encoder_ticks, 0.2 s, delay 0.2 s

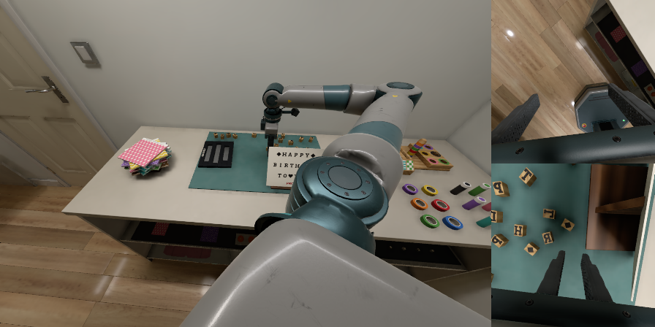R joints 90 102 -96 119 -93 88 -7, 332 -601 81, -5 -2 -100, -43 90 1, 31. L joints 106 42 -90 104 -76 97 -117, 579 218 263, 0 0 -100, 0 -100 0, 128. Torso joints 662. Base. Head -55 46. Camera 100 -68 588, 40 -57 -72, -82 -57 0
3068,3206,959,3406,988,3048,1963,31,3256,2526,1023,3233,1187,3155,718,128,662,0,0,2048,1422,2569

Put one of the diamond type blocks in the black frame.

3071,3271,911,3364,980,3015,2138,31,3248,2526,1030,3233,1182,3158,719,128,664,0,0,2048,1422,2569
